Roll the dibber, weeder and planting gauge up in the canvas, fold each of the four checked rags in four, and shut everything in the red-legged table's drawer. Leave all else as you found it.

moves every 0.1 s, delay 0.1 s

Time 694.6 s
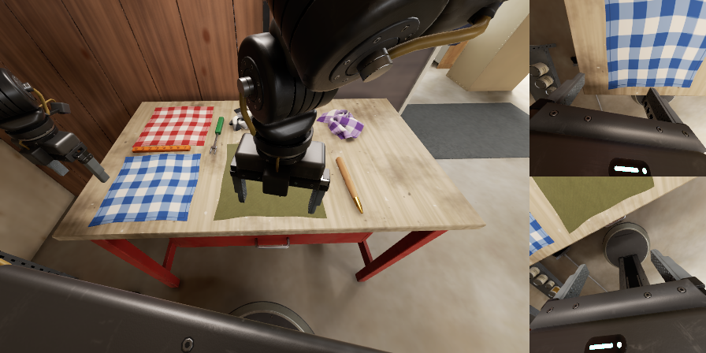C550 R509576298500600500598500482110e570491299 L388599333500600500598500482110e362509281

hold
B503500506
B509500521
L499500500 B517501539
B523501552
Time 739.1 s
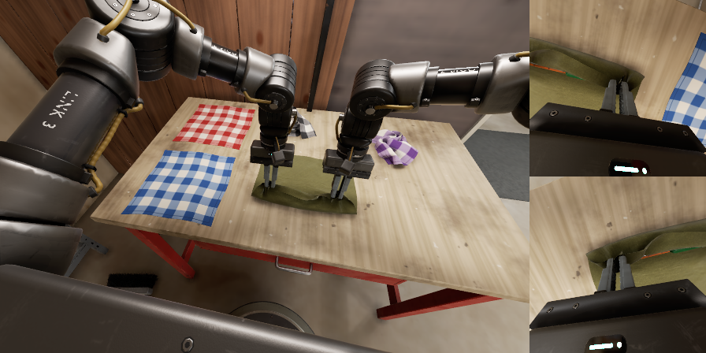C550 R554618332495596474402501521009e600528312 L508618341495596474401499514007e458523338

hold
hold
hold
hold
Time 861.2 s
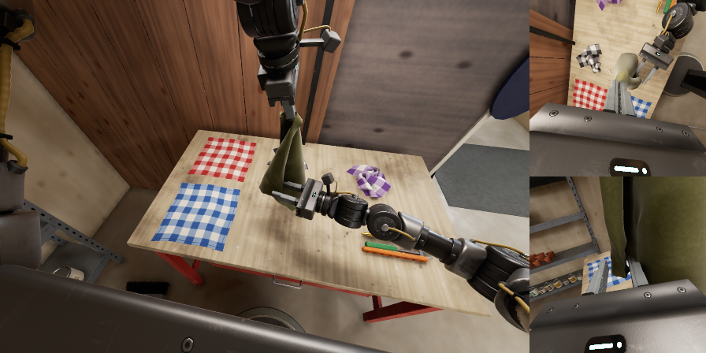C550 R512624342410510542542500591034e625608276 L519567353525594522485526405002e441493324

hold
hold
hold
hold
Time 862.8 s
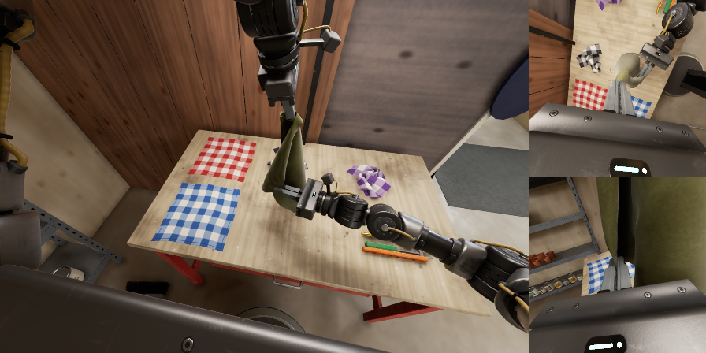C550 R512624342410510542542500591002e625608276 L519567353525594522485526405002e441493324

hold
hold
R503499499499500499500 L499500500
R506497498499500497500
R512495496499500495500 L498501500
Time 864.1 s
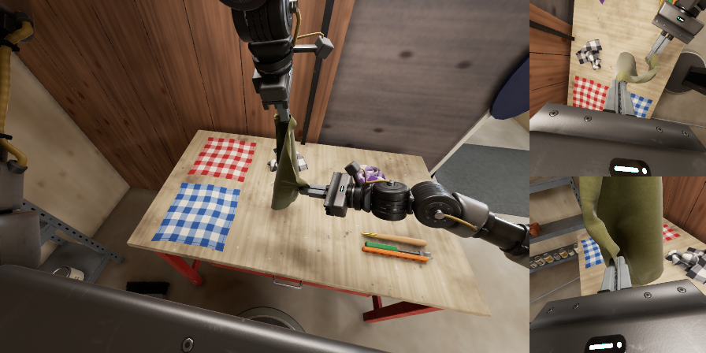C550 R532616336419541541541490591002e642586274 L515570354522595523485526405002e440493324

R522486499498500485500 L494507501500499502500
R521485502497500484500e506457514 L492509502500499503500
R521485503497500483500e502457516 L492509503500500503500
R521485504497500482500 L492510503500500503500
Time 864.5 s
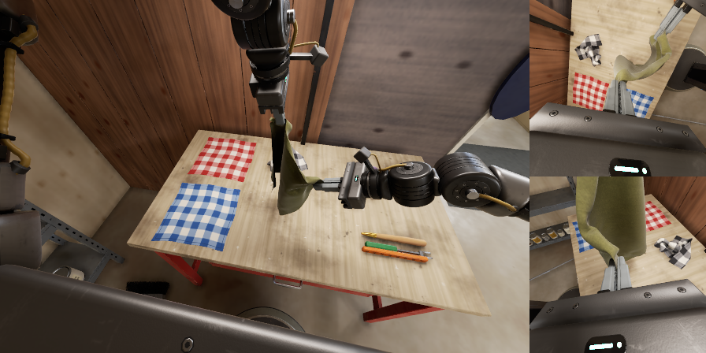C550 R541610337430559539538485591002e644570279 L513573355518596523484526405002e440494325

R521484504498499482500 L492510502501499503500
R521484504498499482500 L492510502
R520484504497500482500 L493510502501500502500
R520484505497500482500 L493510503500500503500
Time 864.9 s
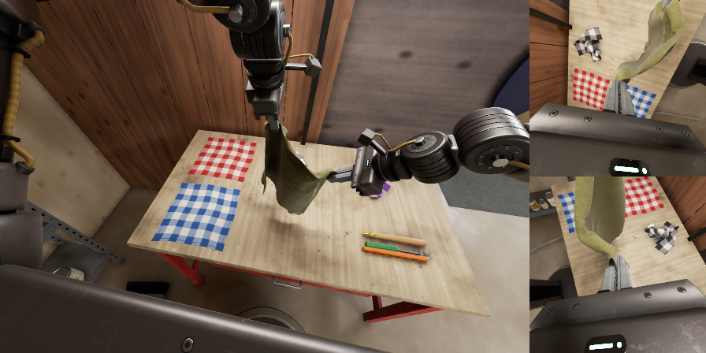C550 R550604338447576537533478592002e641554286 L509577356515596524484526405002e440496326

R519485505497499482500 L492510503500499503500
R518485506497500482500 L493511503500499503500
R516486507497500483500e478459516 L494511502501500502500
R513487508496500483500e475455515 L495511502501500502500
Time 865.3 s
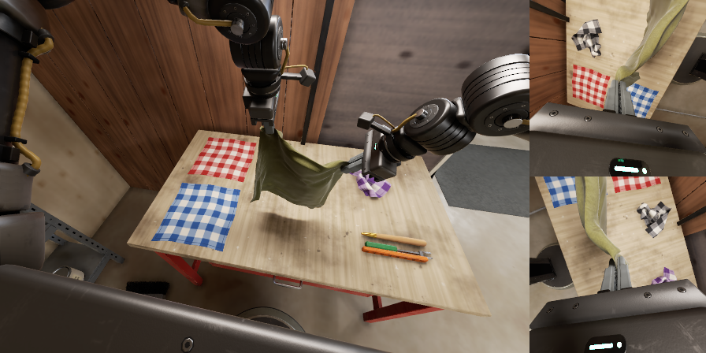C550 R558598341467588533527475593002e635539292 L507582357511596524484526405002e441498327

R511488509496500483500e471453514 L495511502501499503500
R510488510497500482500e468456514 L495511502
R510488510497500483500e466460512 L496511502500500503500
R509489508497500485500e468464508 L496510502500500502500
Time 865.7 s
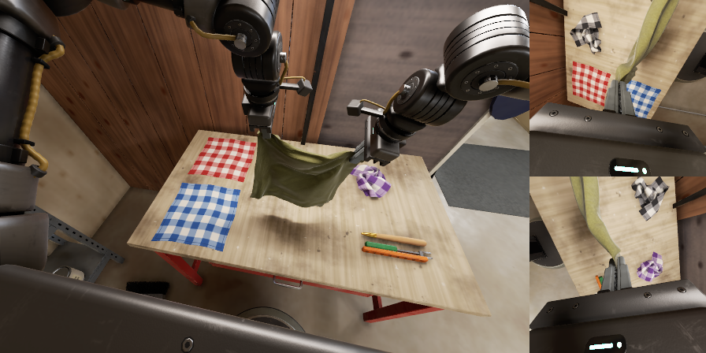C550 R562593345490595528520474594002e622521297 L505587358507597525483526405002e443500329

R507490507497500487500e470467505 L497509502500500502500
R506493505498500490500e477476503 L498506501
R504495503499500494500e484484502 L499504500501500501500
R502498501500500497500
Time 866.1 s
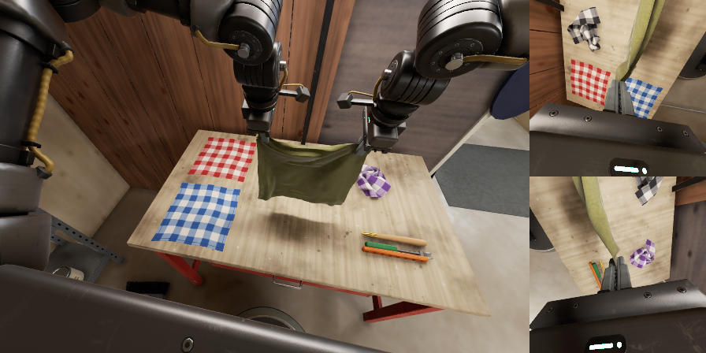C550 R565590347504597525517474595002e613511299 L504589358505597525483526405002e444501329

hold
hold
hold
hold
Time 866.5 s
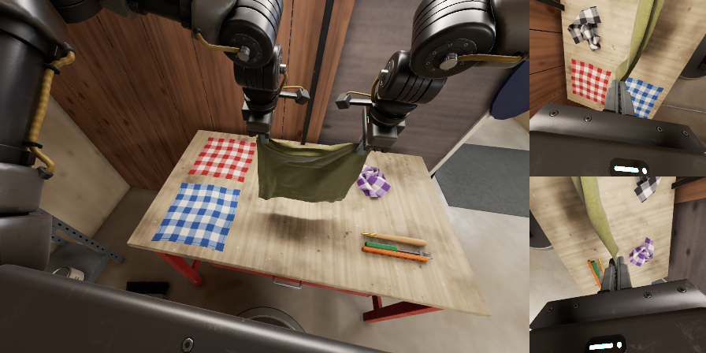C550 R565590347505597526517474595002e612510299 L504590358505596526482526405002e444501330

hold
hold
hold
hold
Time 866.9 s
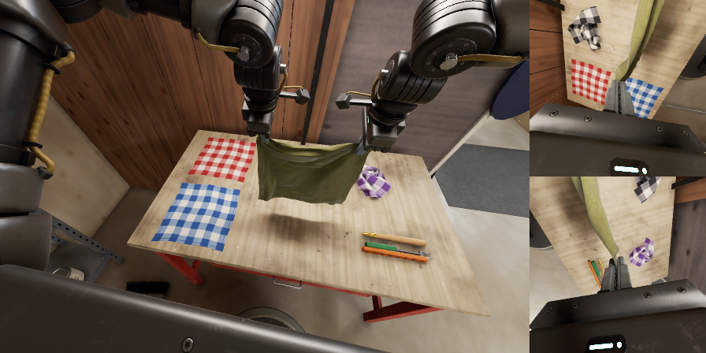C550 R565590347505597526517474595002e612510299 L504590358505596526482526405002e444501330

hold
hold
hold
hold
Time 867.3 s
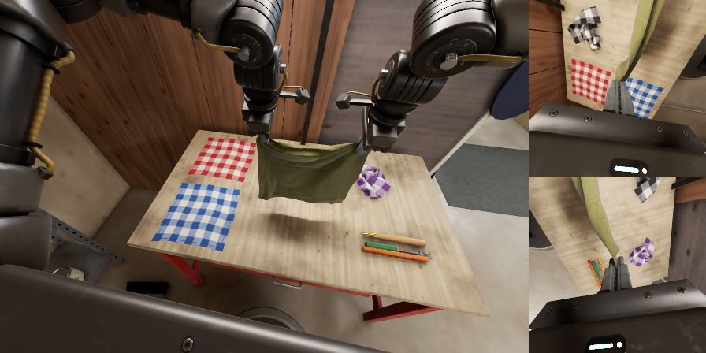C550 R565590347505597526517474595002e612510299 L504590358505596526482526405002e444501330

hold
hold
hold
hold
